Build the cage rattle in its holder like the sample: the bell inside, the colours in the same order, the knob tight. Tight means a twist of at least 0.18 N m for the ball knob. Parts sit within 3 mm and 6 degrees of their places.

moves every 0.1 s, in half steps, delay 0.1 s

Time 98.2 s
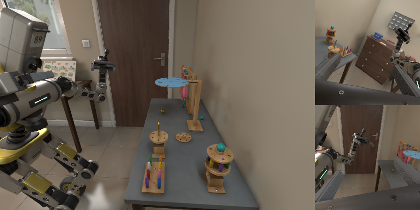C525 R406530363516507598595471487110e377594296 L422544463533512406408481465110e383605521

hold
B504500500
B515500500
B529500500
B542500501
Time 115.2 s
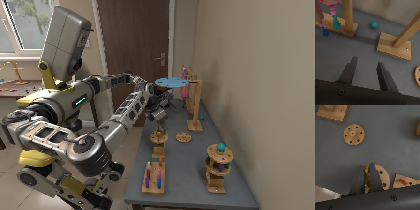C525 R509597394539590518542500409011e458567321 L530612467572569503504500400042e445569521

hold
hold
R499486497
R499464494
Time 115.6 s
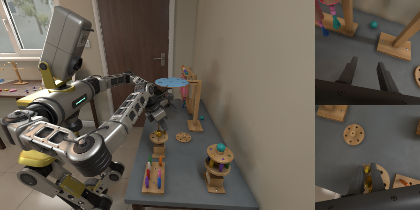C525 R508597394539590518542500409015e458567321 L530612467572569503504500400042e445569521

R496440485500506500500
R490424472500512500500
R482430447500518500506
R474456423500522500500
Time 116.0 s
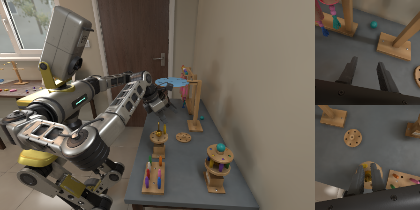C525 R507584389540590516536500407017e458561320 L530612467572569503504500400042e445569521

R472488409500526500500
R469514405499528502500
R469534410501530503500
R469548412501530503500
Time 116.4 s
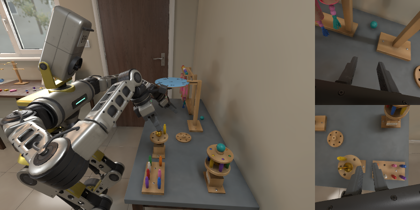C525 R500582369542590507517500401021e450560307 L530612467572569503504500400042e445569521

R472556416499528502500
R474562420499526502500e443524445
R475566426500522500500e438520452
R476572431500518500500e440526457
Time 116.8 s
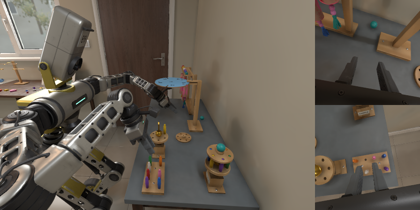C525 R494595351542591499496500400021e438566294 L530612467572569503504500400042e445569521

R482570445499510502500
R488558463 L500500500
R493538481
R496518492
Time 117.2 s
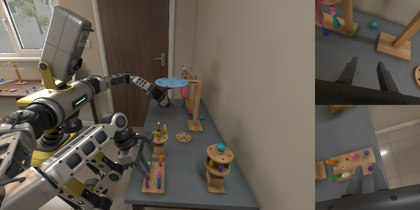C525 R491609341542591496490500401021e427571286 L530612467572569503504500400042e445569521

hold
hold
hold
R502516501
R502532501
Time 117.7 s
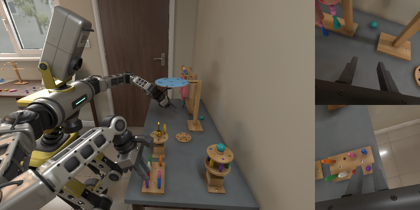C525 R490610340542591496490500400021e425572285 L530612467572569503504500400042e445569521

R500540500500502500500 L500500500
R499536502
R499522502
hold
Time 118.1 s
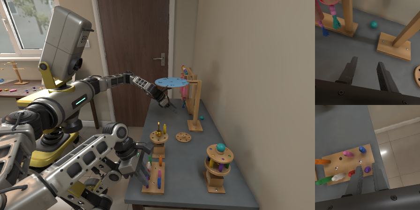C525 R491618341542591495489500401021e425575286 L530612467572569503504500400042e445569521

hold
R500500500500500500479
hold
hold
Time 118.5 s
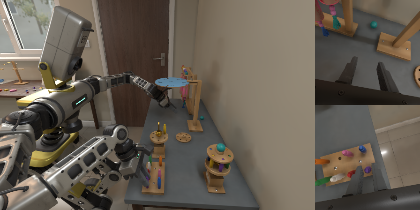C525 R491618341542591495489500401012e425575286 L530612467572569503504500400042e445569521

hold
R500498500
R500482500
R500464500
R502442508
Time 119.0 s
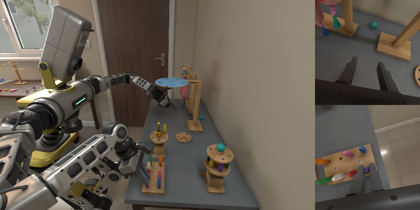C525 R491616341542591495489500401011e425575286 L530612467572569503504500400042e445569521

R501426520
R501418534
R502418547e548462529 Le499500502
R503422557
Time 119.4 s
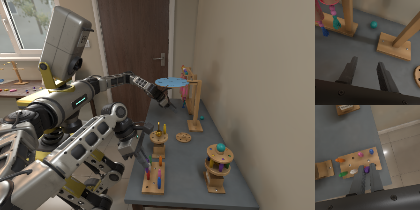C525 R491600346542591495489500401011e430570288 L530612467572569503504500400042e445569521

R504428565
R506434574e557452555
R507440577e548434558
R508448582e539428560
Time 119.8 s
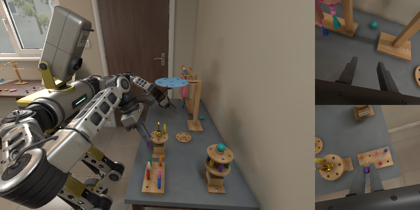C525 R492584361542591495489500401011e443560299 L530612467572569503504500400042e445569521

R510456586e538438569
R512466590e533442573
R516480592e531454576
R521504591e533480577
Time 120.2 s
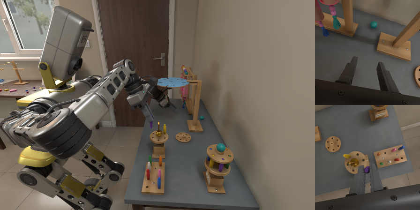C525 R494575380542591495489500401011e451546314 L530612467572569503504500400042e445569521

R524530583e532504572
R527558561
R525576538
R521572519
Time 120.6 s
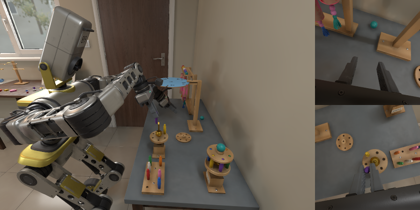C525 R499584396542591495489499401011e458545329 L530612468572569503504500400042e445569521

R514554507
R506530502
hold
hold
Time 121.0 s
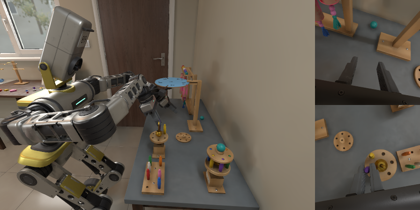C525 R502594398542591495489500401011e460551331 L530612467572569503504500400042e445569521

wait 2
R500504500
R500512500
R500518500
R500516500
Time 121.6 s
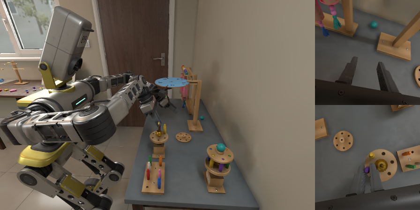C525 R502595398542591495489500401011e460552331 L530612467572569503504500400042e445569521

R500510500
hold
hold
hold
R501500498500498500510
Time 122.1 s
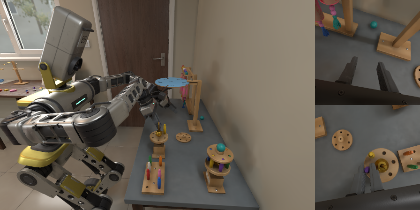C525 R502597398542591495489500401011e461553331 L530612467572569503504500400042e445569521

R500500500500498500504
R500500500
hold
R500496500
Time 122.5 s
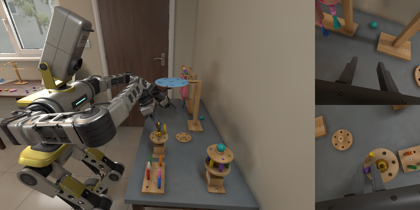C525 R502597398542591496490500400015e461553330 L530612467572569503504500400042e445569521

R499474497
R501446496
R501418488500496500500
R500402478500492500506
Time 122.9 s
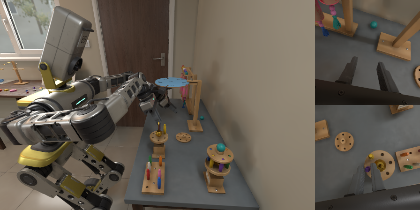C525 R502589397542591496491500400015e460550330 L530612467572569503504500400042e445569521

R501406460500490500500
R501422441500488500500
R499458418501486498500
R499496403501484498500
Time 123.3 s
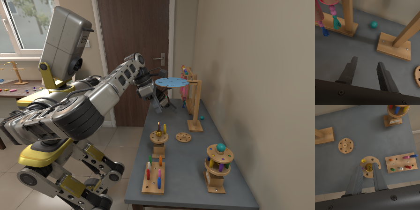C525 R502571386542591500499500400021e455543324 L530612467572569503504500400042e445569521

R501530402500484500500
R500550406497484501500
R500562413498484499500
R499570418500484500500
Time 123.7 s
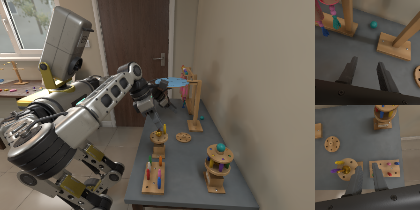C525 R502578365543590505511500401021e446550305 L530612467572569503504500400042e444569521

R499576422500486500500e443542438
R500580428500488500500
R498584434500490500500
R499586440500494500500
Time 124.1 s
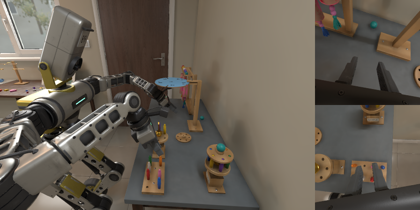C525 R502592351542590509521500402021e434560291 L530612467572569503504500400042e445569521

R499574454
R499558473
R499532487
R501510496
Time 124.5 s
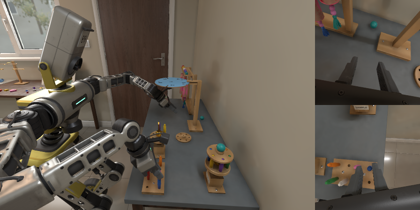C525 R502608341542590510523500403021e426567286 L530612467572569503504500400042e445569521

hold
hold
R500516500
R500532500
R499540502
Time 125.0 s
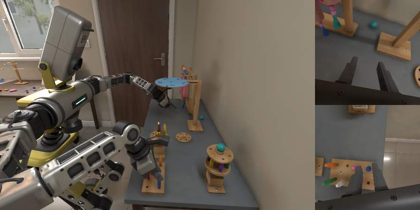C525 R502610340542590510523500403021e426568286 L530612467572569503504500400042e445569521

R499536502
R500522500
R500508500
hold
